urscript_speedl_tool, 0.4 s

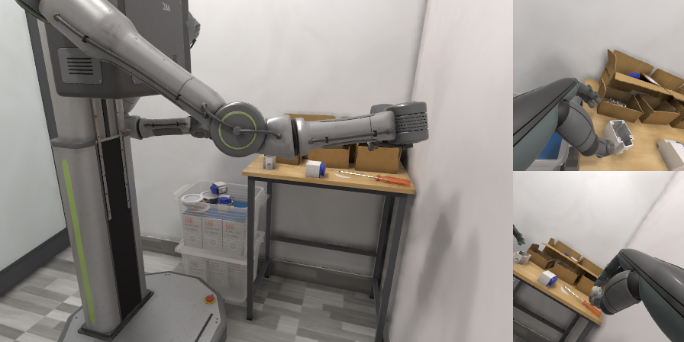R 320 179 835, 11 75 66, 16 -67 73, 6, tips 19 40 148, 19 73 149, 8 53 75, -12 51 67, -26 50 60. L -11 307 1265, 83 56 -7, -8 0 -100, 84, tips 18 -6 148, 28 -109 149, 7 -107 149, -12 -48 78, -25 -47 71. Camera 1136, 0 31 95, 100 -2 0

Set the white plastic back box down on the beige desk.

speedl(in_tool([0.000, 0.000, 0.000, 0.00, 0.00, 0.00]), a=5) # right
rq_move(255) # right
set_thumb([0.000, 0.000, 0.000]) # right
set_index([0.000, 0.000, 0.000]) # right
set_middle([0.000, 0.000, 0.000]) # right
set_ring([0.000, 0.000, 0.000]) # right
set_little([0.000, 0.000, 0.000]) # right
speedl(in_tool([0.010, 0.029, 0.085, -0.08, -0.13, 0.05]), a=5) # left
rq_move(91) # left
set_thumb([0.000, -0.012, 0.001]) # left
set_index([0.000, 0.008, 0.000]) # left
set_middle([0.000, 0.007, 0.000]) # left
set_ring([0.000, 0.000, 0.000]) # left
set_little([0.000, 0.000, 0.000]) # left
